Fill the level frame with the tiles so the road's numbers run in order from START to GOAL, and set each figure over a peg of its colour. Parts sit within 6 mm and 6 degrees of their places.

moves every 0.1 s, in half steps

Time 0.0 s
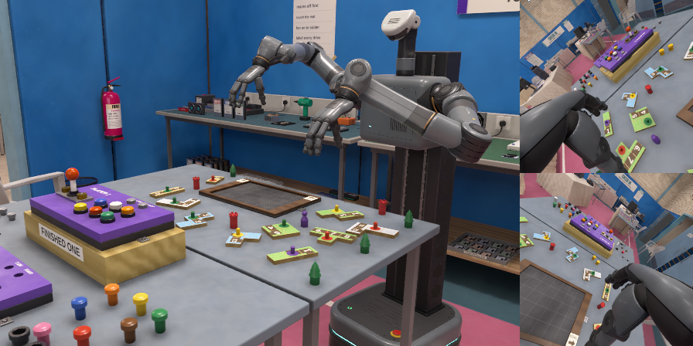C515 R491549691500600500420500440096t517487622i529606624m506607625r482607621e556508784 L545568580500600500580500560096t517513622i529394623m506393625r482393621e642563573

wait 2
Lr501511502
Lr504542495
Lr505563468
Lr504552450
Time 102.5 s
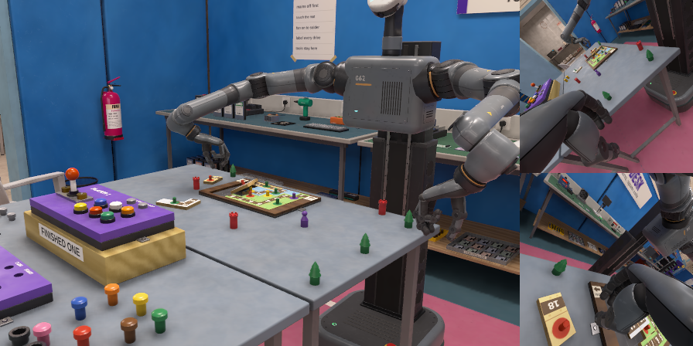C515 R461607699523597495597478514020t517528624i525565624m506564624r487540566e499537732 L599600501500600500564500424035t517479623i526428625m506428625r487460566e651527554

R566502426479488472500
R564508428480488474500
R561514433482490475500e490514474
R543520454488492482500e493514477
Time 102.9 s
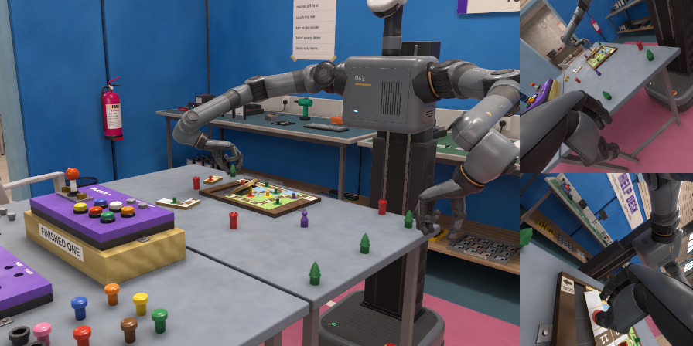C515 R476609684542589484589463526020t517528624i525565624m506564624r487540566e497540728 L599600501500600500564500424035t517479623i526428625m506428625r487460566e651526554

R525520474492496490500e494518483
R510514490
R502504498500500498500
hold
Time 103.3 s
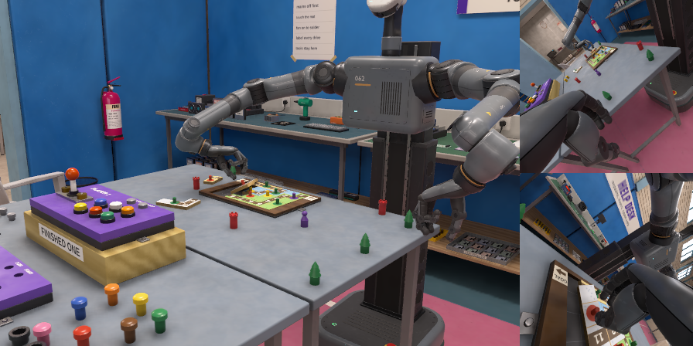C515 R479612680547586482586459529020t517528624i525565624m506564624r487540566e497543726 L599600501500600500564500424035t517479623i526428625m506428625r487460566e651527554

hold
R508510498500500502500
R514520497
R516524497
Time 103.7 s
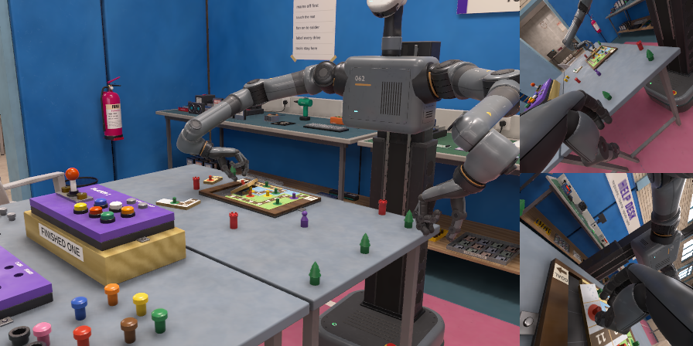C515 R480614679546587482587460529020t517528624i525565624m506564624r487540566e497543726 L599600501500600500564500424035t517479623i526428625m506428625r487460566e651527554

R514522497t500504499i500498500m500498500
R510518498t500506499i500496500m500495500
R505512497
Rt500504500i500496500m500495500
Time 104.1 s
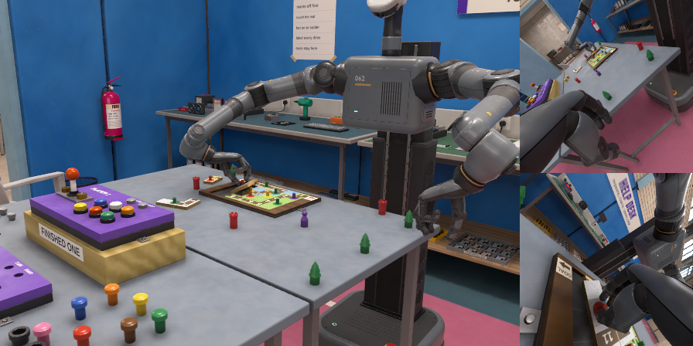C515 R483618679547587482587459529012t517533623i525562624m506561624r487540566e498545726 L599600501500600500564500424035t517479623i526428625m506428625r487460566e651527554

Ri500496500m500495500
Rt500503500i500496500m500495500
Rt500504500i500496500m500495500
Rt500499500i500495500m500495500
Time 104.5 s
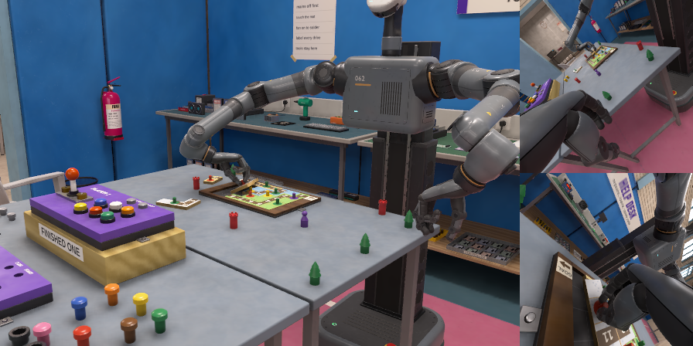C515 R483618679546587482587460529005t517535624i524558625m506555625r487540566e498545726 L599600501500600500564500424035t517479623i526428625m506428625r487460566e651527554

Rt500504499i500498499m500498499
R500498500t501515494i500494497m500495496r500500498
R500484500500502502500t503525489i499490495m500492494r500500497
R500470498503502505500t503525489i499488495m500491495
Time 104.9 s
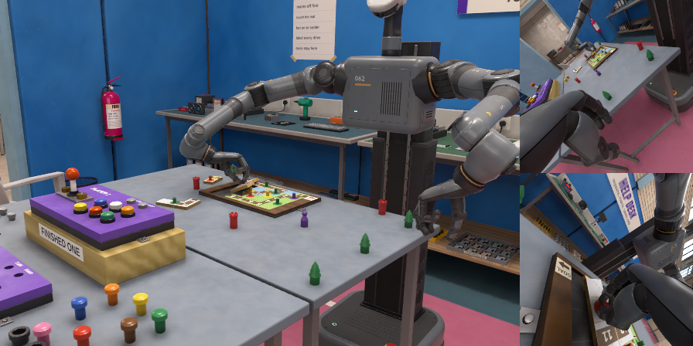C515 R483617679546587482587460529000t517539622i524558624m506551622r487540565e498544726 L599600501500600500564500424035t517479623i526428625m506428625r487460566e651527554

R501474494509506514500t503522491i499485494r500500497
R501486487517512521500t503519492m500496499r500500497
R501494485522516524500t503520491i499483493
R500496484522516524500i499482493m500495498r500500497
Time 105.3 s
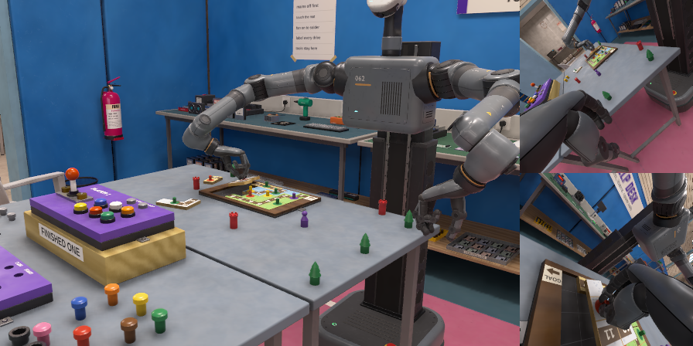C515 R482613677532594490594470518000t517541622i525559625m506549622r487540561e498538730 L599600501500600500564500424035t517479623i526428625m506428625r487460566e651527554

R500498484523514521500
R499500486523514520500
R499502488516510515500t504521491r500501498
R500500492510506510500
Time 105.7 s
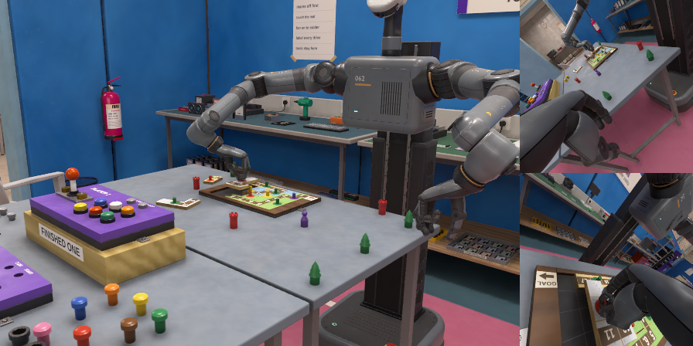C515 R482613674518598503598482505000t517541622i525558625m506548622r487541559e498536730 L599600501500600500564500424035t517479623i526428625m506428625r487460566e651527554

R499500496505504505500
Ri498481492m500496498r500501499
hold
hold
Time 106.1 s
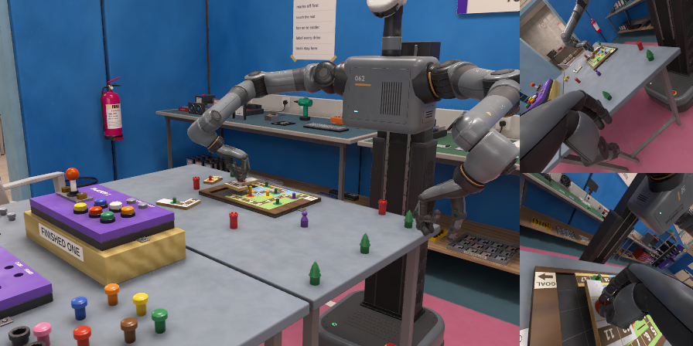C515 R481614673516599505599484502000t517541622i525558625m506548622r487542557e497536730 L599600501500600500564500424035t517479623i526428625m506428625r487460566e651527554

R500502500502494498500
R498504498503488495500
R498506498505486493500
R498508498507488494500
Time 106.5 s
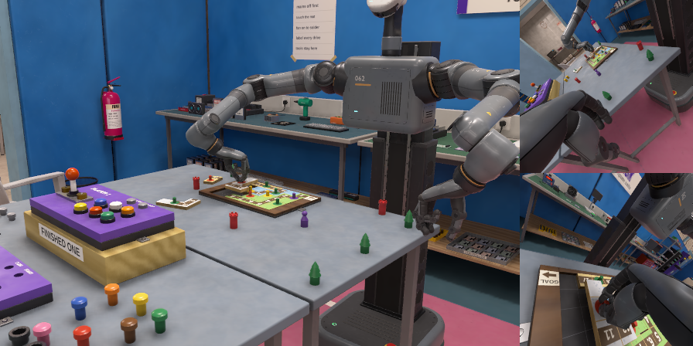C515 R481615673519598509598480510000t517541622i525558625m506548622r487542557e497539727 L599600501500600500564500424035t517479623i526428625m506428625r487460566e651527554

R498512498505492497500
R500514498502494498500
R500510500m500497499r500501499
R498506498
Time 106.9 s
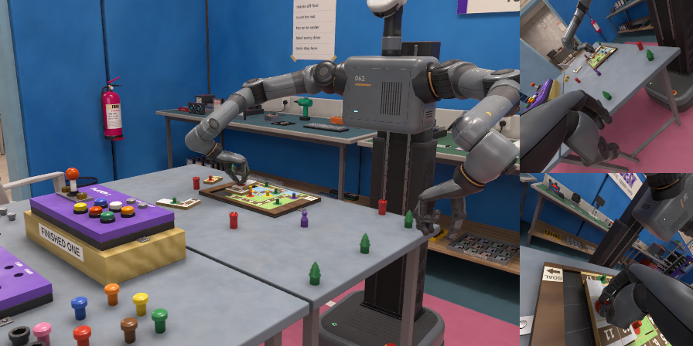C515 R481617673520597511597479513000t517541622i525558625m506548622r486542557e496542724 L599600501500600500564500424035t517479623i526428625m506428625r487460566e651527554

R498504500497502503500e498492502
R502508502493500506500
R503512503492500508500
R505514503493500508500
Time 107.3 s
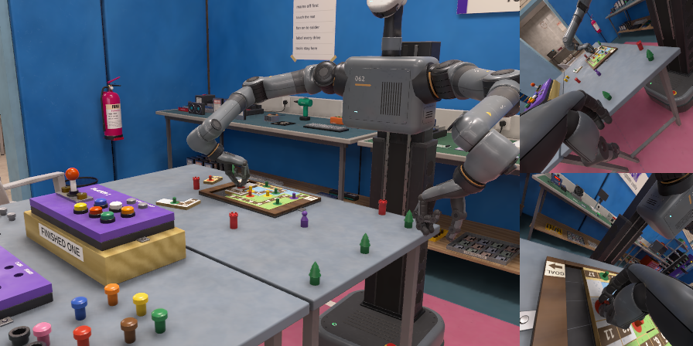C515 R481619673517598507598483514000t517541622i525558625m506548623r486543556e496541725 L599600501500600500564500424035t517479623i526428625m506428625r487460566e651527554

R505510503
R504504501498502500500t503516494i499485494m500498499
R502502500t501505498i500495498m500499499
R502502500t500499500i500501500m500501500
Rt500499500i500501500m500502500
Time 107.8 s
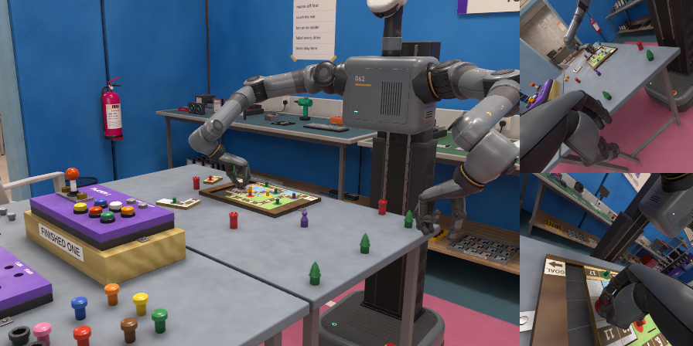C515 R481621673515599505598485513000t517539622i525560625m506549622r486543556e497540727 L599600501500600500564500424035t517479623i526428625m506428625r487460566e651527554

Rt500499500i500502500m500503501
Rt500498500i500502500m500503501
Rt500494500i500504499m500509501r500499502
Rt499491501m500513502r500499505
Rt499490502m500514502r500499505
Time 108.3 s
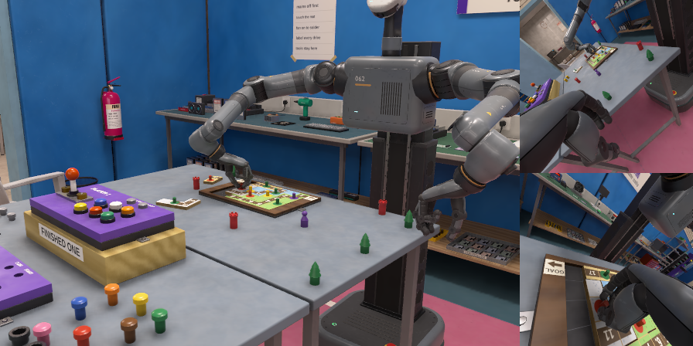C515 R482621673515599505598484513010t517536622i525564624m506560624r487542559e497540727 L599600501500600500564500424035t517479623i526428625m506428625r487460566e651527554

Rt499489502i500499500r500499505
R498496500t500489502m500502500r500499505
R498488500m500498500r500499505
R498474500t500493501
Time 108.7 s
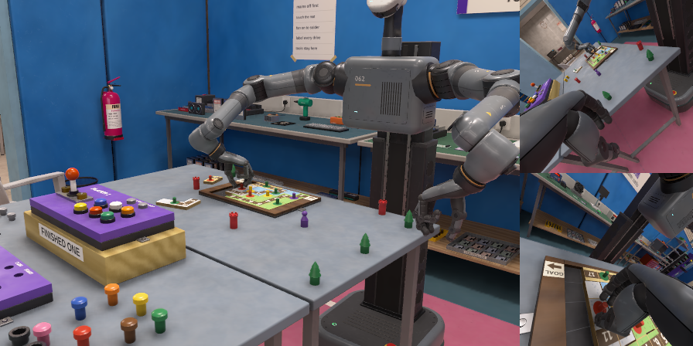C515 R482619673515599505598484513022t517525624i525563624m506564624r487541566e497540727 L599600501500600500564500424035t517479623i526428625m506428625r487460566e651527554

R498464500t500503500
R500460500t500506500
R502470500
R500486500
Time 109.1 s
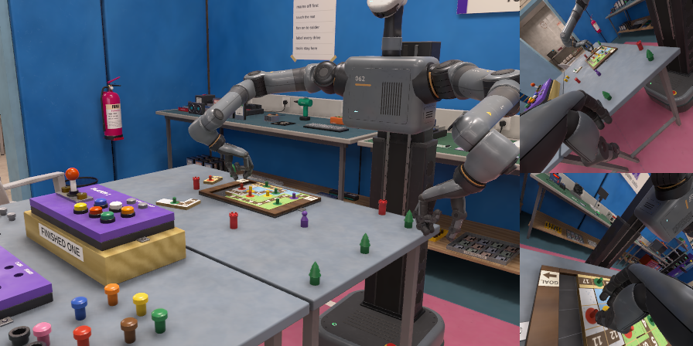C515 R482612673515599505598485513016t517530624i525563624m506563625r487541566e497535729 L599600501500600500564500424035t517479623i526428625m506428625r487460566e651527554

R498496500
hold
R500500500
hold
Re505518505
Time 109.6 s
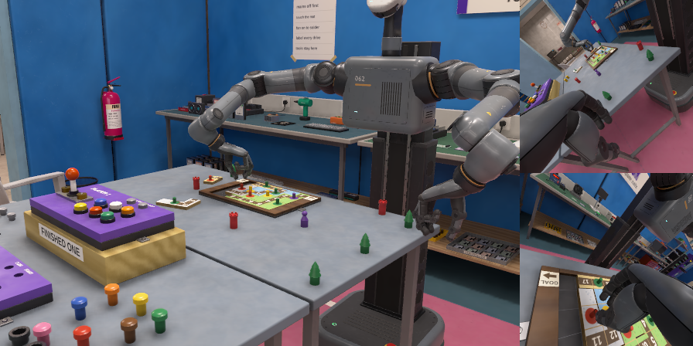C515 R482611673515599505598484513016t517531624i525563624m506563625r487541566e497535729 L599600501500600500564500424035t517479623i526428625m506428625r487460566e651527554

Re513538512
Re515548511
R498500502e516550509
Re518552506
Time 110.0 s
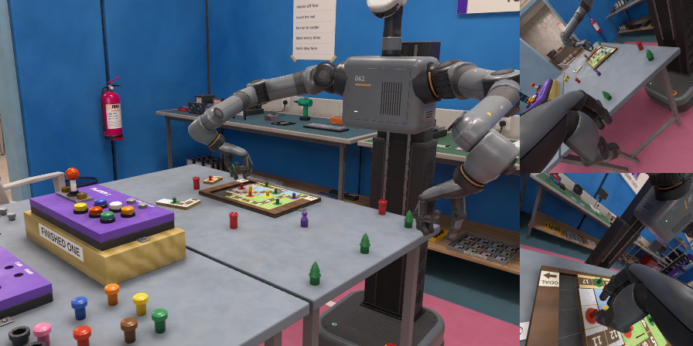C515 R481611673515599505598484513016t517531624i525563624m506563625r487541566e500545731 L599600501500600500564500424035t517479623i526428625m506428625r487460566e651527554

Re519552502
R500502502e518548500
Re512528499
hold
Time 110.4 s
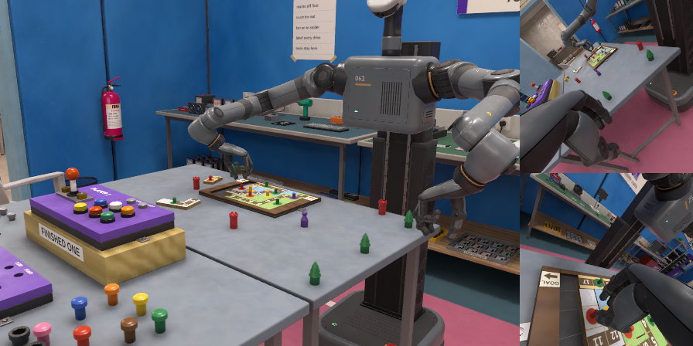C515 R482612674515599505598484513016t517531624i525563624m506563625r487541566e503554731 L599600501500600500564500424035t517479623i526428625m506428625r487460566e651527554

hold
hold
R493488508500506502500t500498500i500501500m500502500e496478511
R484476520498512502500e493452522
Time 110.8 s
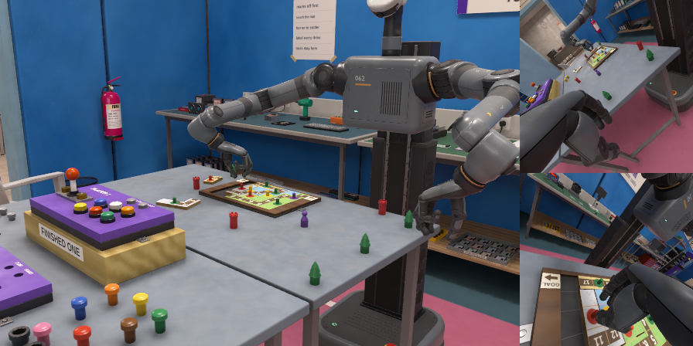C515 R480610675514599505598485510017t517530624i525563624m506564625r487541566e503552732 L599600501500600500564500424035t517479623i526428625m506428625r487460566e651527554

R470476539498520502500e494434530
R459484554499528504500i500501500e499426533
R452490560499532504500e502428528
R450494562499534504500
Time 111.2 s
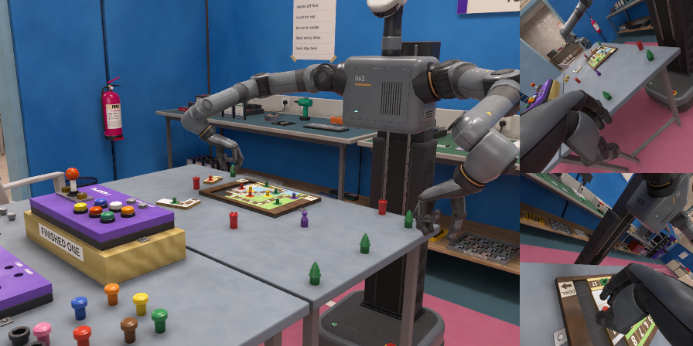C515 R471606686512599501599488489019t517529624i525564624m506565625r487541566e502537738 L599600501500600500564500424035t517479623i526428625m506428625r487460566e651527554

R450498562499536506500
R451502564499536506500
R451504564501534506500
R452510562501532506500
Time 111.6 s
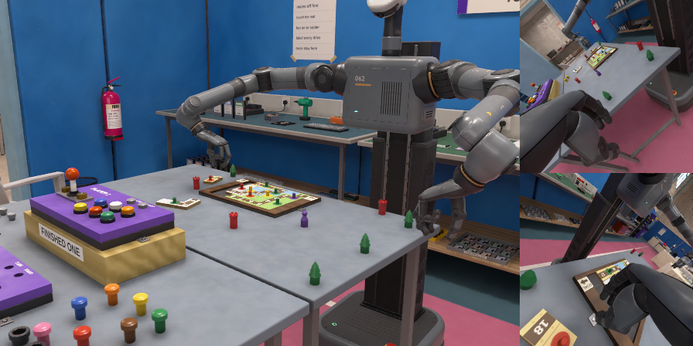C515 R460607700507600499593493464019t517529624i525565624m506565625r487541566e505532743 L599600501500600500564500424035t517479623i526428625m506428625r487460566e651527554

R455520557501532506500
R458530552501530504500
R473534535502520502500
R487532517502508502500
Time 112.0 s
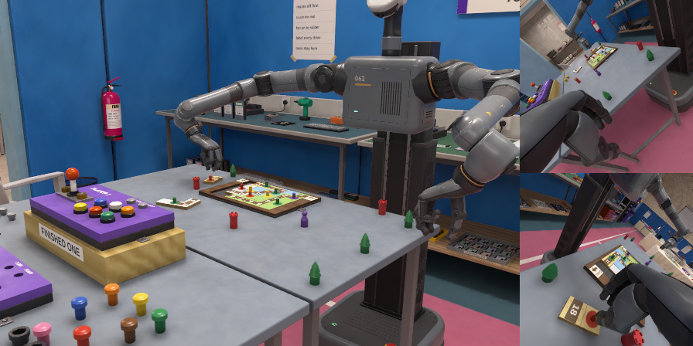C515 R452613709505600498585495447019t517529624i525565624m506565625r487541566e505536743 L599600501500600500564500424035t517479623i526428625m506428625r487460566e651527554

R495518505
R500504500500500502500
hold
hold
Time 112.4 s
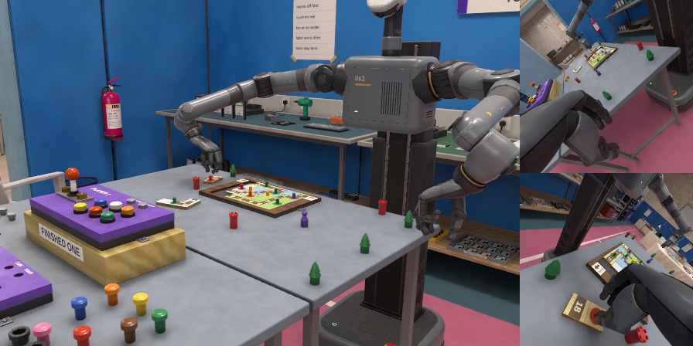C515 R452615710503600498585496447019t517529624i525565624m506565625r487541566e505537743 L599600501500600500564500424035t517479623i526428625m506428625r487460566e651527554

R497508495
R492518490
R494524491
R499526496t500504500i500498500m500497500
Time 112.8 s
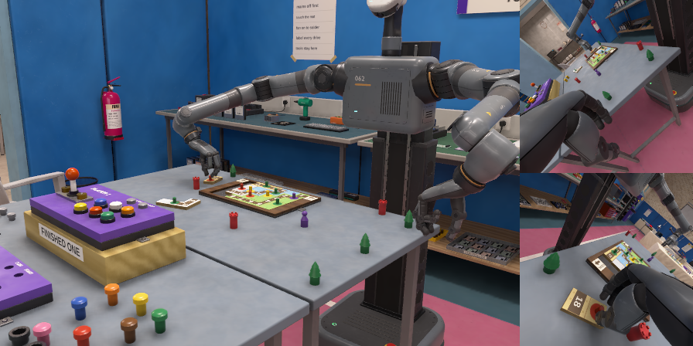C515 R451619708504600499585496447019t517529624i525565624m506565625r487541566e504541740 L599600501500600500564500424035t517479623i526428625m506428625r487460566e651527554

R502522500t500506500i500496500m500495500
R502514500t500506500m500495500
R500508502t500506500i500496500m500495500
Rt500505500i500496500m500495500
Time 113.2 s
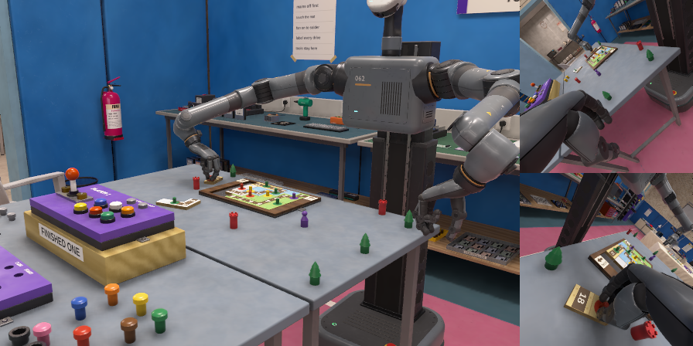C515 R451621708503600498585496447007t517536624i525560624m506559625r487541566e504543740 L599600501500600500564500424035t517479623i526428625m506428625r487460566e651527554

Rt500505500i500496500m500495500
Ri500495500m500495500
Rt501506498i500498499m500498499
R500502500t502516494i499494497m500494496r500500498
R500498500t503525489i499489495m500490494r500500497
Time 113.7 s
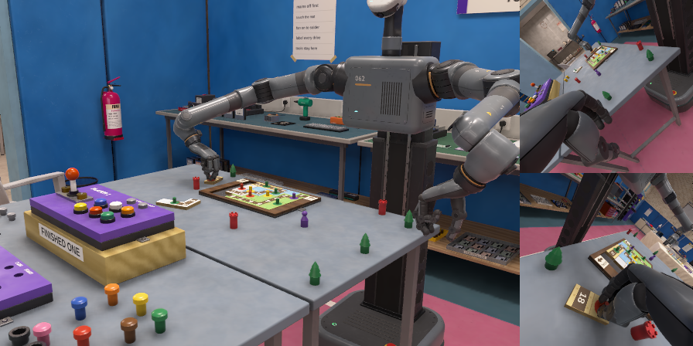C515 R451621708503600499585496447001t517539624i525559625m506555624r487541566e504543740 L599600501500600500564500424035t517479623i526428625m506428625r487460566e651527554

R503480497500502500500t503526488i499486495m500489494e500478508
R511458495500506500500i499484494r500500497e507454521
R535446482500516502500i499482493m500496499r500500497e522422542
R560448466501524504500t504521490i498481492m500498499e523382538 Le502500500
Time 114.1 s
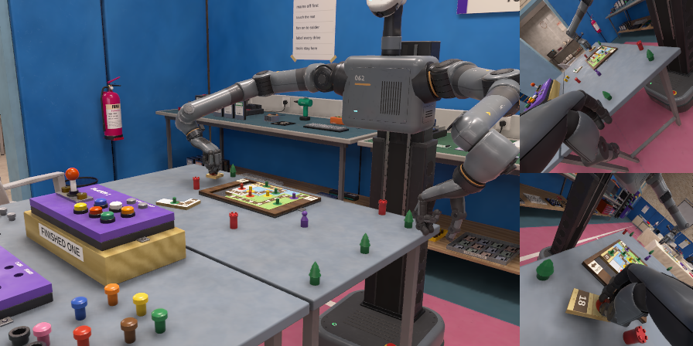C515 R454614706502600499581497442000t516543622i525560625m506549621r487541562e506533745 L599600501500600500564500424035t517479623i526428625m506428625r487460566e651527554

R564466463500522502500r500500497e512376508
R550482468500518500500t504520491m500495497
R539494473500516500500
R539498473500516500500t504521491m500494497r500501498
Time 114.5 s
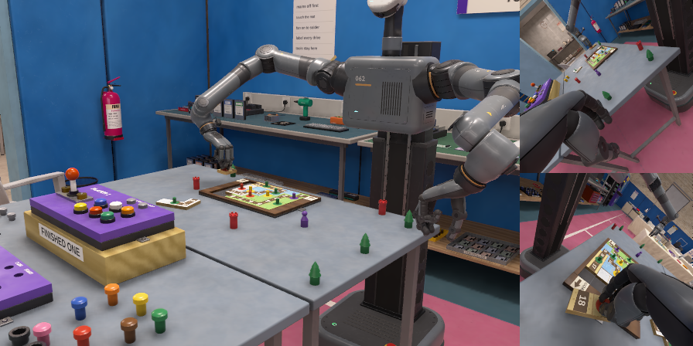C515 R466610699501600500572499431000t517543622i525560625m506549621r487541559e508510743 L599600501500600500564500424035t517479623i526428625m506428625r487460566e651527554

R541498472500516500500e499440467
R549500471500518500500e510460492
R559502462500522500500t503518492i499483493m500496498r500501498e517464504
R559506469502522502500t503515494i499484494m500498499e518472506
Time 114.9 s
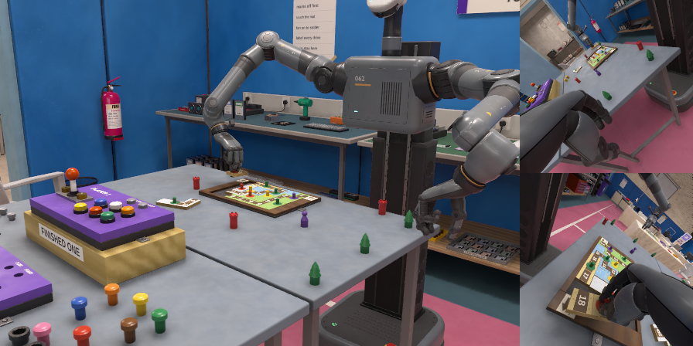C515 R475610694500600500563500422000t517543623i525560625m506548621r487542558e509498739 L599600501500600500564500424035t517479623i526428625m506428625r487460566e651527554

R544514476500516500500t503517492i499483493m500496498
R529520483500510500500t503514495i499485495m500498499
R515516493
hold
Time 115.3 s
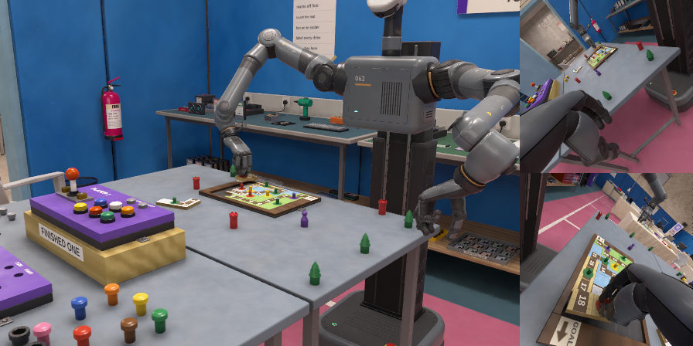C515 R483613689499600501554501416000t517542623i525560625m506548621r486543556e511497739 L599600501500600500564500424035t517479623i526428625m506428625r487460566e651527554

Ri499485494
hold
hold
R496502501501502496500
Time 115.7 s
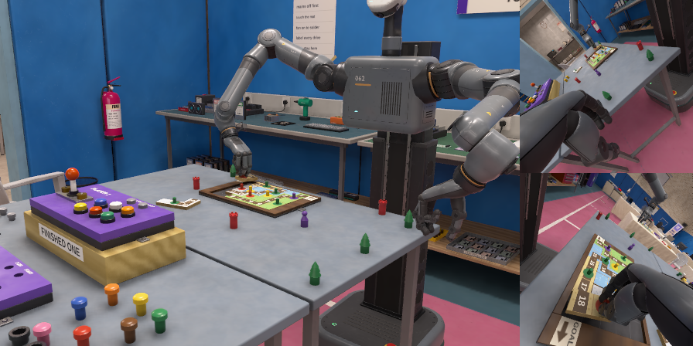C515 R483613689499600501554501416000t517542623i525560625m506548621r486543556e510497739 L599600501500600500564500424035t517479623i526428625m506428625r487460566e651527554

R494504501502504491500
R492506502504506489500
R492506502506506489500
R492508500506506489500
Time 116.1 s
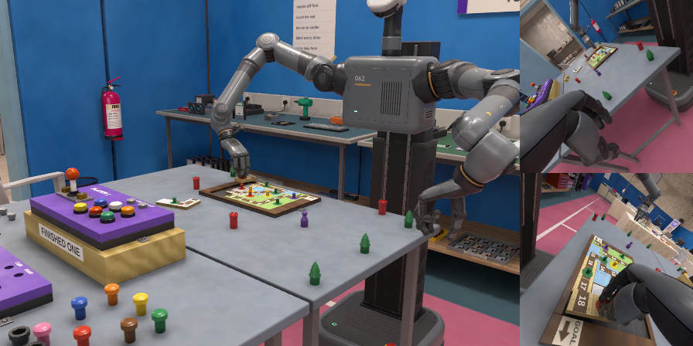C515 R482614690507600503551499414000t517542623i525560625m506548621r486543556e509501740 L599600501500600500564500424035t517479623i526428625m506428625r487460566e651527554

R492512500504506489500
R496514501503504493500
R500514500
R502510498
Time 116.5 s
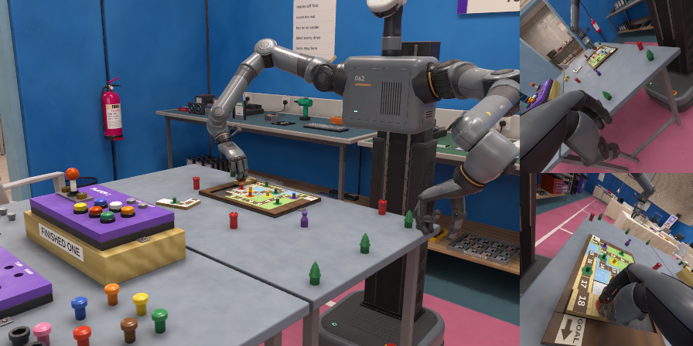C515 R481617690513599505548498412000t517542623i525560625m506548621r486543556e507507741 L599600501500600500564500424035t517479623i526428625m506428625r487460566e651527554

R502506498
R500508500497500497500
R498510502494500493500
R497510503492500493500
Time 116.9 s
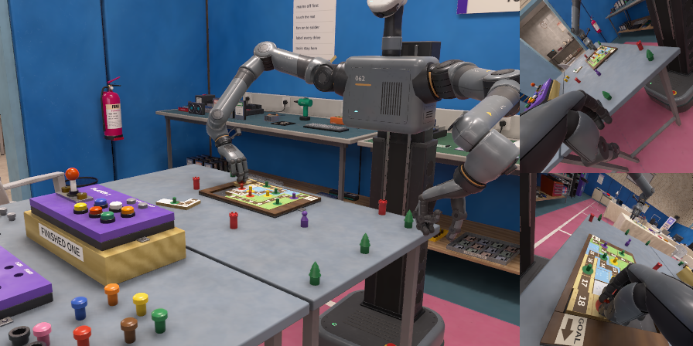C515 R481619690515599503548495412000t517542623i525560625m506548621r486543556e507510741 L599600501500600500564500424035t517479623i526428625m506428625r487460566e651527554

R497508505492500493500
R501506504
R501504504t502510496i499488496
Rt500503499i500496499m500499500
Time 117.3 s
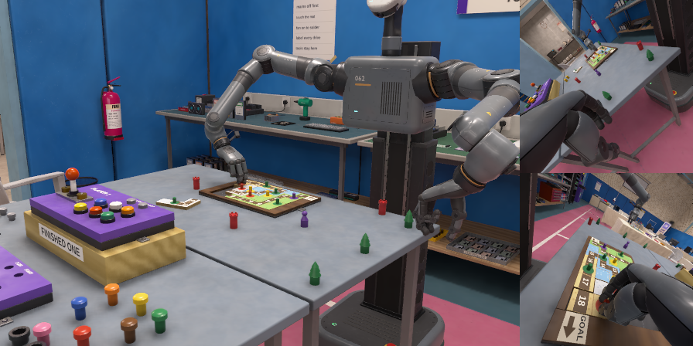C515 R481621690518598500548491413000t517542623i525560625m506548621r486543556e506512742 L599600501500600500564500424035t517479623i526428625m506428625r487460566e651527554

R501502504t500499500i500501500m500501500
Rt500499500i500501500m500502500
Rt500498500i500501500m500502500
Rt500497500i500501499m500503500
R502502500t500491500i500504499m500508501r500499502
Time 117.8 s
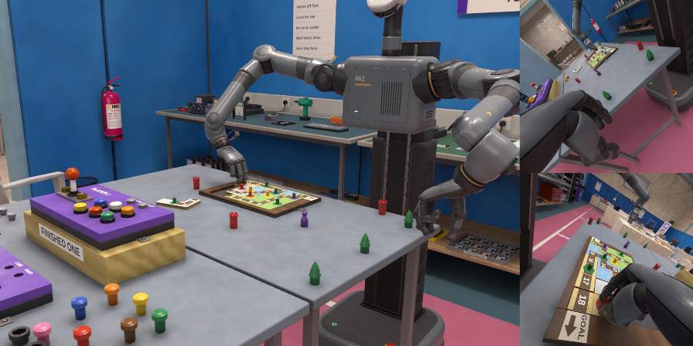C515 R481621690518598500548491413000t517541623i525563626m506550621r486543556e506512742 L599600501500600500564500424035t517479623i526428625m506428625r487460566e651527554

Rt499488501m500512503r500499505
Rt499486501i500503499m500514503r500497506
R500494502t499488502i500499500m500512504r500498506
R498480502t499489502i500497500m500505502r500499505
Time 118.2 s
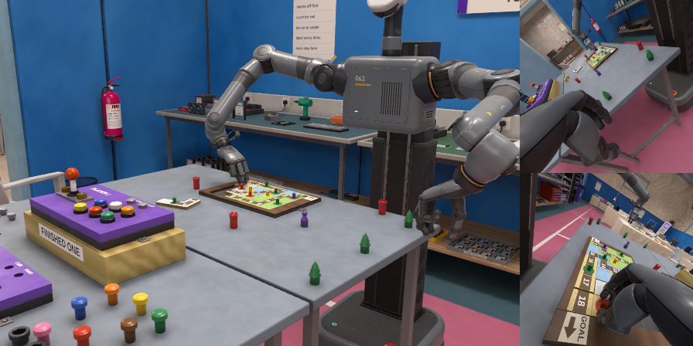C515 R481620690518598500548491413019t517530623i525567624m506564624r487540562e506512742 L599600501500600500564500424035t517479623i526428625m506428625r487460566e651527554

R498462500t500498501i500496501m500499501r500500504
R500448498500498500500t500503500i500497500m500496499
R502440498t500505500
R500434500
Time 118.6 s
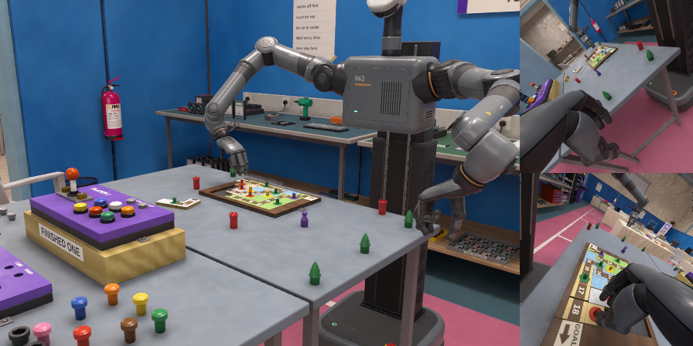C515 R481610690517598500549492413017t517529624i525563625m506563625r487540566e508503740 L599600501500600500564500424035t517479623i526428625m506428625r487460566e651527554

R500426500
R500434500
R500454502
R500476500
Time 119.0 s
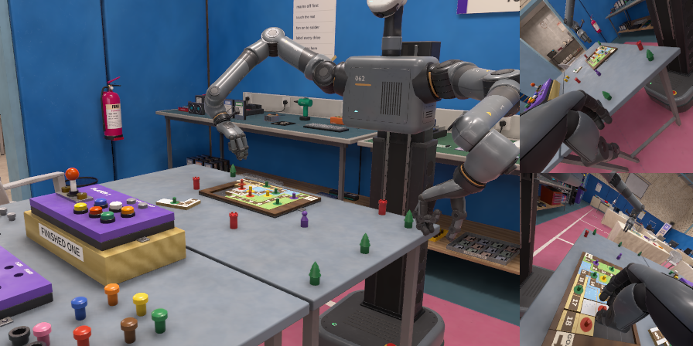C515 R481596691517598500548491413015t516531624i525562625m506563624r487540566e514495742 L599600501500600500564500424035t517479623i526428625m506428625r487460566e651527554

hold
hold
R498500500
hold
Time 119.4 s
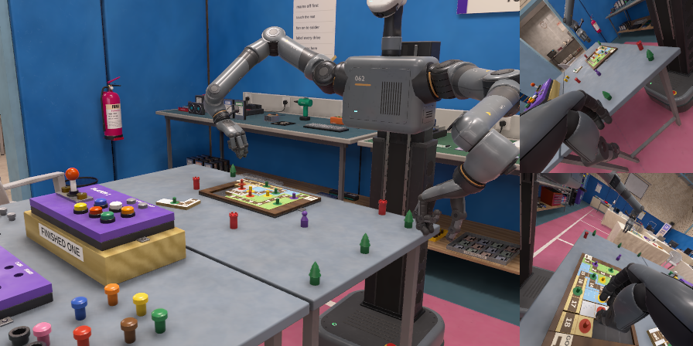C515 R481595690518598500548491413015t516531624i525562625m506563624r487540566e514495742 L599600501500600500564500424035t517479623i526428625m506428625r487460566e651527554

R500500498
R494502491502496500500
R485504481502492502500
R474506467503490505500
